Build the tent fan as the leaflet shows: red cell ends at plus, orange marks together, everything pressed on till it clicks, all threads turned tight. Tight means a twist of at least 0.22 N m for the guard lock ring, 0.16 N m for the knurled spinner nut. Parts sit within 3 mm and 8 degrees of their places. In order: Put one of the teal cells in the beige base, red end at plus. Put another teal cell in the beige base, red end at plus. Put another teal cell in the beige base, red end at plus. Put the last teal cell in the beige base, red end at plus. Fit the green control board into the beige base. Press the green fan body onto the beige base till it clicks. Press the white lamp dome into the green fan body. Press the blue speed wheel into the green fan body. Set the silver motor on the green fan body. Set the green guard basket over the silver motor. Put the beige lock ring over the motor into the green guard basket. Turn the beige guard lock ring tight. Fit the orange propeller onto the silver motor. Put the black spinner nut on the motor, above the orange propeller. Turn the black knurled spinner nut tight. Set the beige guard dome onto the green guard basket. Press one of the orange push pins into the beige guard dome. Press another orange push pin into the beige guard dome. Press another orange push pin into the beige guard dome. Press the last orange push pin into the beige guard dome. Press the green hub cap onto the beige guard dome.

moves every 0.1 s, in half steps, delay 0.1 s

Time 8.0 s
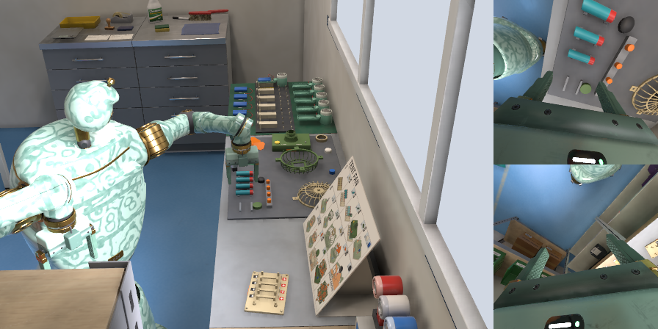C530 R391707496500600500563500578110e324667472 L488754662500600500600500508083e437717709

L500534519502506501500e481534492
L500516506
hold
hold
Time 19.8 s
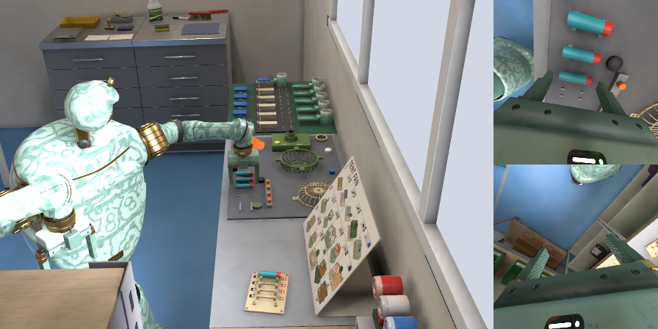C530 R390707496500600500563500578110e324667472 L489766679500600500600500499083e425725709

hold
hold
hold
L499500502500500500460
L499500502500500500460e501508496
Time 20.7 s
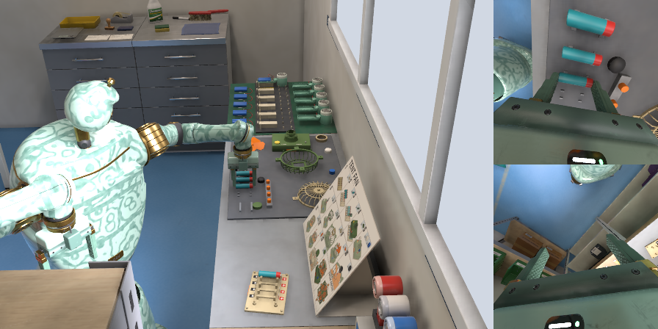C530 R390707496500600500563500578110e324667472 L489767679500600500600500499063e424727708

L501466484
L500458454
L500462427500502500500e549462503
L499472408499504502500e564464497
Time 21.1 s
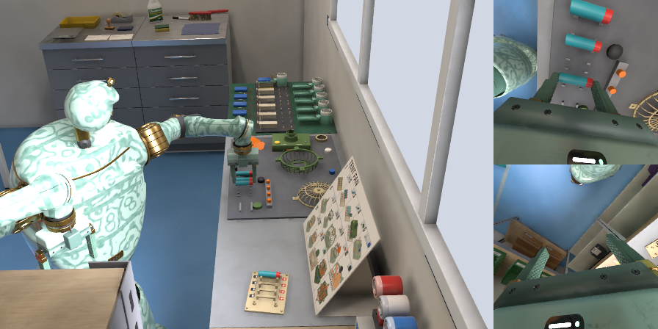C530 R390707496500600500563500578110e324667472 L489760673500600500600500499063e428720710

L500480398497504501500e574464489
L501486394498504499500e584464480
L504488392e590460471
L504488392498504499500e593454464
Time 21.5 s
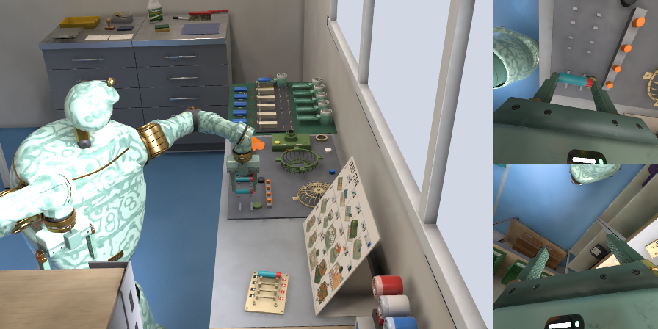C530 R390707496500600500563500578110e324667472 L490756651500600501600500496063e444712708

L503490394e595448450
L506490393498504499500e596440440
L510490394498504499500
L510490392498504499500
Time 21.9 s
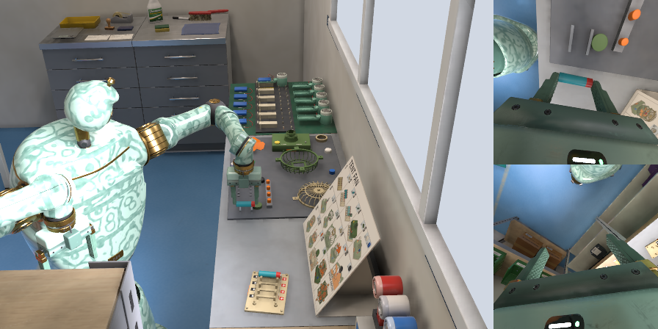C530 R390707496500600500563500578110e324667472 L491754628500600501600500494063e465700698

L512492393498504499500
L514492393498504499500
L516492394e557448398
L518494395498504499500
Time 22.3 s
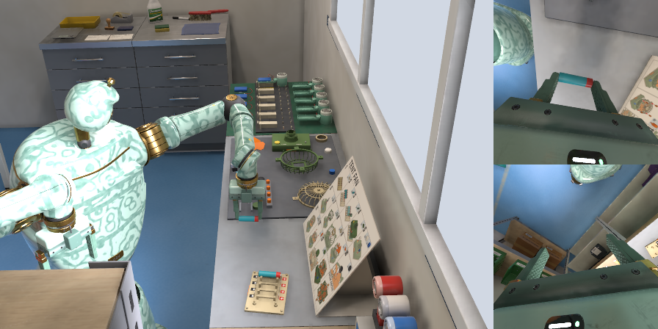C530 R390707496500600500563500578110e324667472 L493753605500600501600501491063e482688678

L522494396
L524496394498504499500
L526496395496504499500
L526498395497504497500
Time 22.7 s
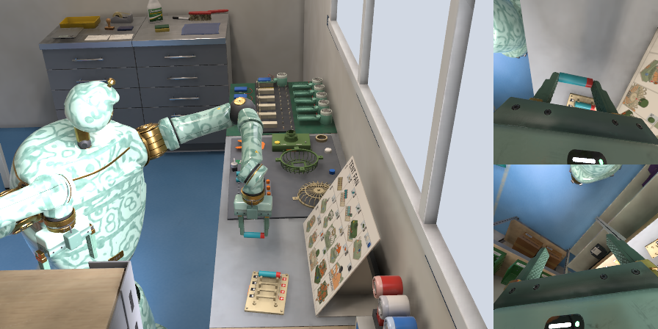C530 R390707496500600500563500578110e324667472 L498752582499600501599501488063e490681654

L527500398499504497500
L528504396
L528514402498502499500
L525526413499504497500
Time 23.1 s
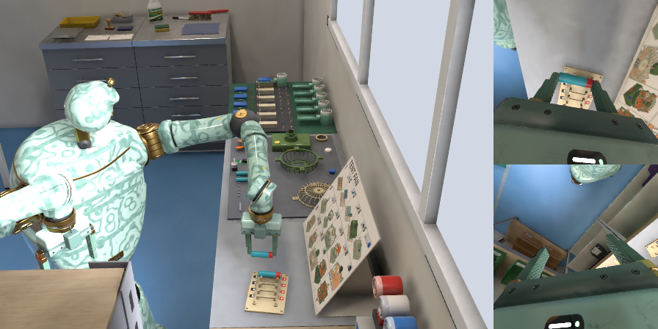C530 R390707496500600500563500578110e324667472 L503753560499600501599501486063e492681632

L519530439
L511528470
L505520491
L504510499
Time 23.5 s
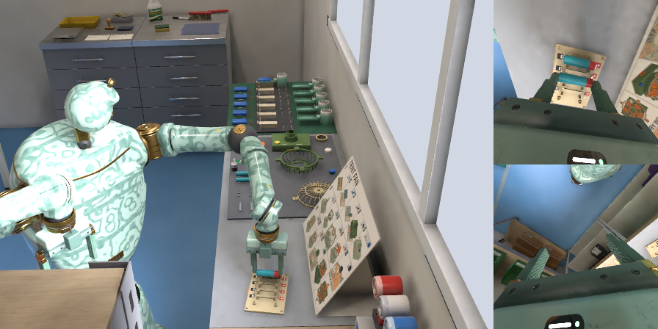C530 R390707496500600500563500578110e324667472 L506760549500600501599500485063e491687617

L502502501
hold
hold
hold
L499506502500502500500
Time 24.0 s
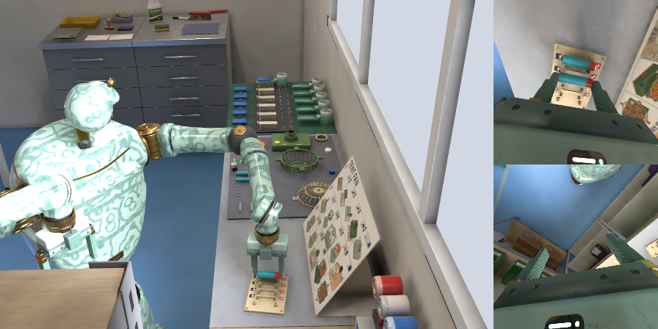C530 R390707496500600500563500578110e324667472 L506761549500600500599500485063e491688617

L499512502
L499518502
L500518500e499506497
L500518500498502499500e499504497
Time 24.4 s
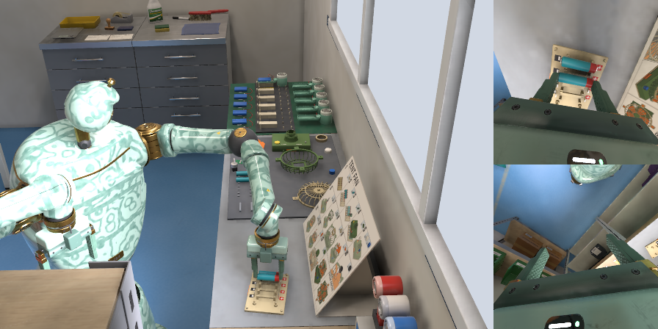C530 R390707496500600500563500578110e324667472 L506764549500600500599500484063e491689617

L500518500
L499522502500500500500
L499524502
hold
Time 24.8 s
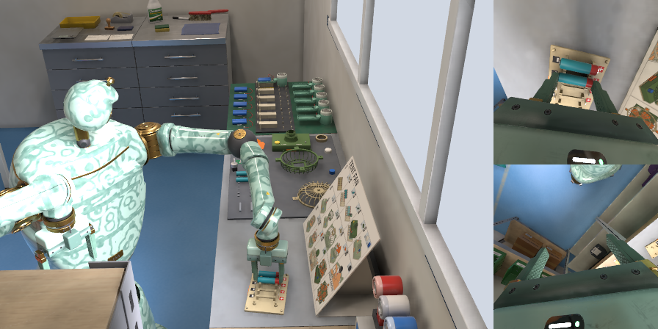C530 R390707496500600500563500578110e324667472 L507766549500600500599500483063e491690616

hold
L499510502
L499504502
L499498502
L499492502
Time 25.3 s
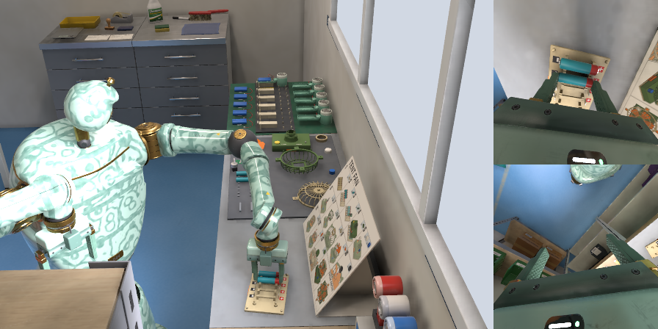C530 R390707496500600500563500578110e324667472 L507766549500600500599500483063e491690616

L500490500
L498492499
hold
hold
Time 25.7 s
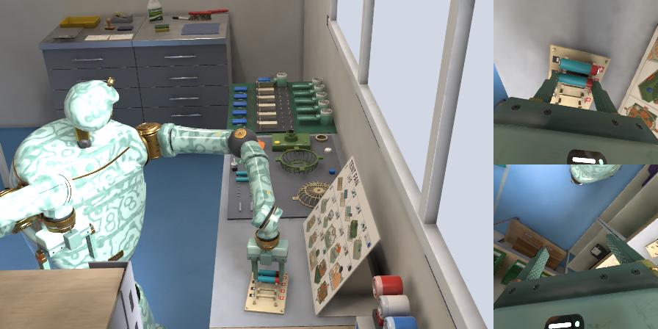C530 R390707496500600500563500578110e324667472 L507765549500600500599500483063e491690616

L499498502500500500517
hold
hold
hold
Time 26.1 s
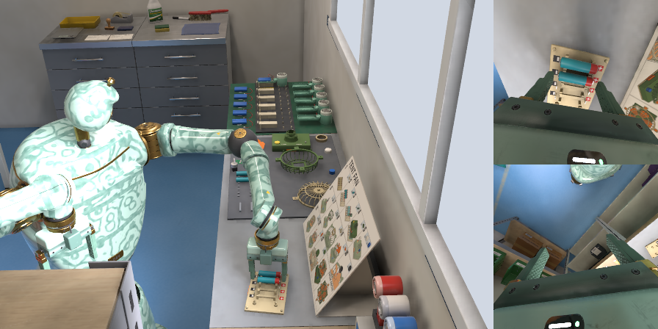C530 R390707496500600500563500578110e324667472 L507765549500600500599500483080e491690617

L500496500
L499484502
L498472508
L495466538
L492464573500498500500
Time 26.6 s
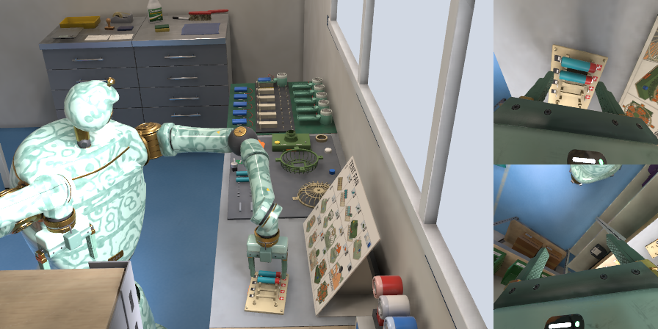C530 R390707496500600500563500578110e324667472 L506762549500600500599500483080e491688618

L489474597499496502500
L485484609499496502500
L486490613502496501500
L486492613502496501500
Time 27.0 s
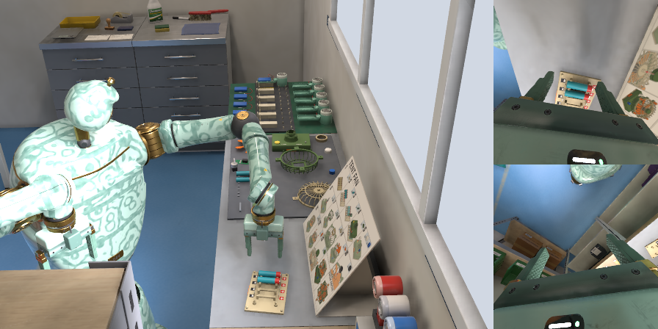C530 R390707496500600500563500578110e324667472 L504757568500600499599500485080e493683638

L486494613501496503500
L486496613501496503500
L486496613502496501500
L486496613502496501500
